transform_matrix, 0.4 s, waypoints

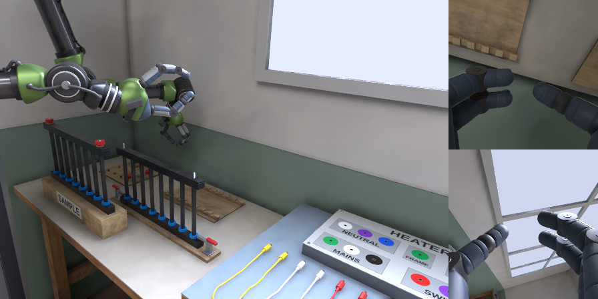R 405 -222 508, 97 0 25, -25 0 97, 30, tips 0 -24 146, 12 23 147, -12 23 147. L 494 293 192, 12 1 -99, -64 77 -7, 18, tips 0 18 130, 12 -17 131, -12 -17 131. Base. Camera 233 -933 619, 34 88 -34, 94 -34 3
right matrix: 0.003 -0.253 0.967 0.405 1.000 0.001 -0.003 -0.222 0.000 0.967 0.253 0.508; gripper: 0.030; thumb: 0.000 -0.024 0.146; index: 0.012 0.023 0.147; middle: -0.012 0.023 0.147
left matrix: -0.762 -0.635 0.125 0.494 -0.640 0.769 0.008 0.293 -0.101 -0.073 -0.992 0.192; gripper: 0.018; thumb: 0.000 0.018 0.130; index: 0.012 -0.017 0.131; middle: -0.012 -0.017 0.131
base: 0.000 0.000 0.000

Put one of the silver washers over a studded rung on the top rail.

right matrix: 0.003 -0.254 0.967 0.405 1.000 0.001 -0.003 -0.221 0.000 0.967 0.254 0.508
left matrix: -0.378 -0.924 0.064 0.426 -0.925 0.380 0.025 0.415 -0.048 -0.050 -0.998 0.135; gripper: 0.017
